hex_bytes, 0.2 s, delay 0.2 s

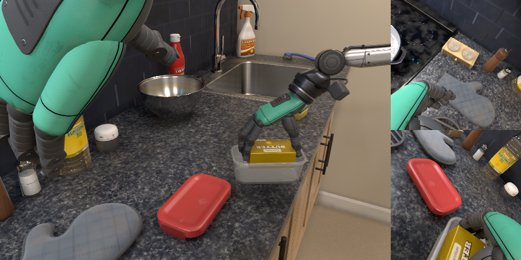R 155 360 591, 0 100 -3, -100 0 -1, 96, tips 14 -13 122, 21 101 125, 4 100 125, -12 100 121, -28 106 101. L -76 84 242, 12 66 74, 87 -43 24, 96, tips 15 12 123, 21 -106 124, 4 -106 125, -13 -107 122, -28 -104 102. Camera 429, -1 45 89, 100 3 0

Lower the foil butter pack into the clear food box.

7FA80589280080080020C800800800800800800800800800800800800800800800800800800800800800000800800800800800800800800800800800800800800800
